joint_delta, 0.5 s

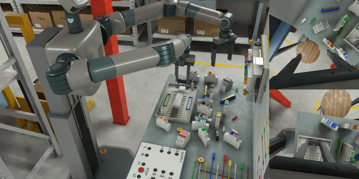R joints 95 -23 -111 65 -75 72 0, 513 279 66, -1 0 -100, 100 -9 -1, 51. L joints 94 44 -104 65 -83 81 -30, 731 435 112, 0 0 -100, -77 -64 0, 114. Torso joints 769. Base. Camera 624 -988 977, -25 76 -61, 97 24 -9

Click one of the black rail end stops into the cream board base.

R492502502501488501502488 L500500500500500500499500 B500500500
